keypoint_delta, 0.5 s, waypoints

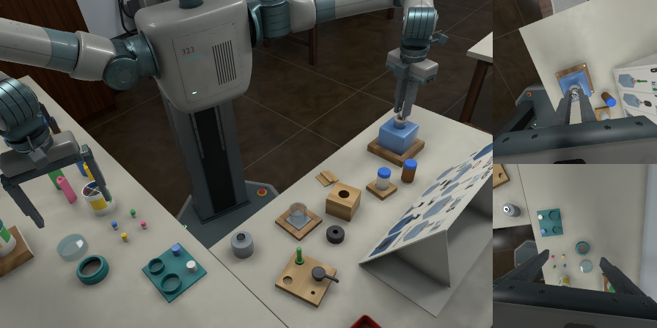R -430 574 544, 0 100 0, -90 0 -44, 128. L 377 685 934, 0 100 0, 52 0 -85, 19. Base. Camera 833, -7 67 74, 99 11 0

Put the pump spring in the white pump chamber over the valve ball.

R500500500500500500500500500 L499509500498500506504500495 B500500500
